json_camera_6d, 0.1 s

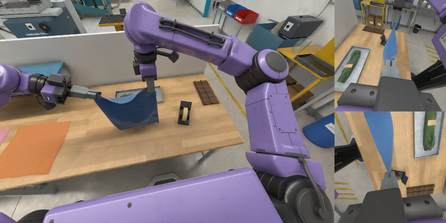R -65 -95 453, 0 58 82, -18 -80 57, 2. L -285 -65 425, 87 14 48, 18 81 -56, 3. Base. Head -10 55. Camera 623, 0 -57 -82
{"right": {"position": [-0.065, -0.095, 0.453], "rotation": [-0.984, 0.146, -0.105, -0.180, -0.803, 0.568], "gripper": 0.002}, "left": {"position": [-0.285, -0.065, 0.425], "rotation": [0.464, -0.573, -0.676, 0.177, 0.808, -0.563], "gripper": 0.003}, "base": [0.000, 0.000, 0.000], "head": [-0.173, 0.960]}

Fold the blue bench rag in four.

{"right": {"position": [-0.065, -0.095, 0.453], "rotation": [-0.984, 0.146, -0.106, -0.180, -0.803, 0.568], "gripper": 0.003}, "left": {"position": [-0.285, -0.065, 0.425], "rotation": [0.464, -0.573, -0.676, 0.177, 0.808, -0.563], "gripper": 0.005}, "base": [0.000, 0.000, 0.000], "head": [-0.173, 0.960]}
